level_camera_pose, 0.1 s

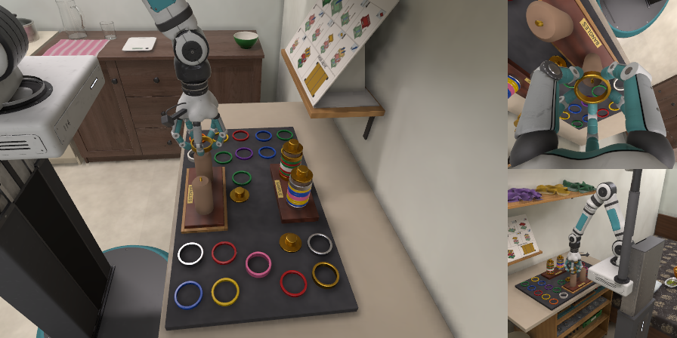R -125 471 621, 0 100 0, -7 0 100, 56, tips 0 -36 146, 33 -11 146, 21 29 146, -21 29 146, -33 -11 146. Base. Camera 1464, 2 67 74, 100 -3 0
R469618405500600500493500600056t500500500i500500500m500500500r500500500l500500500 B500500500

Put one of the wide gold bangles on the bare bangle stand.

R469619405500600500493500600041t500503499i495502499m497496499r502497498l506502499
